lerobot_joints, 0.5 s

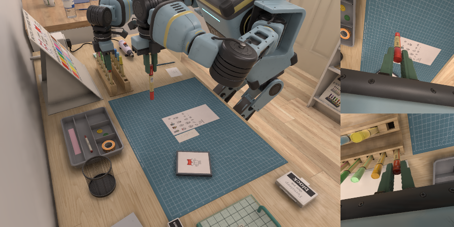R joints 117 2 -80 54 82 -96 42, 623 -19 145, 0 0 -100, -15 99 0, 15. L joints 124 43 -77 106 -83 104 -12, 489 199 228, 0 0 -100, -97 -23 0, 15. Torso joints 363. Base. Camera 661 920 652, -25 -72 -65, -95 32 1
{"right_j1.pos": 117.4, "right_j2.pos": 2.4, "right_j3.pos": -79.7, "right_j4.pos": 53.7, "right_j5.pos": 81.7, "right_j6.pos": -96.2, "right_j7.pos": 41.9, "right_grip.pos": 13, "left_j1.pos": 123.9, "left_j2.pos": 42.6, "left_j3.pos": -76.9, "left_j4.pos": 106.3, "left_j5.pos": -83.0, "left_j6.pos": 104.0, "left_j7.pos": -11.7, "left_grip.pos": 14, "t1.pos": 362.7, "forward.pos": 0.0, "left.pos": 0.0, "turn_left.pos": 0.0}

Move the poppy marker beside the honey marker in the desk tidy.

{"right_j1.pos": 118.0, "right_j2.pos": 2.7, "right_j3.pos": -79.4, "right_j4.pos": 54.1, "right_j5.pos": 81.9, "right_j6.pos": -96.9, "right_j7.pos": 42.2, "right_grip.pos": 26, "left_j1.pos": 123.9, "left_j2.pos": 42.6, "left_j3.pos": -76.9, "left_j4.pos": 106.3, "left_j5.pos": -83.0, "left_j6.pos": 104.0, "left_j7.pos": -11.6, "left_grip.pos": 0, "t1.pos": 362.7, "forward.pos": -0.1, "left.pos": 0.2, "turn_left.pos": 0.0}
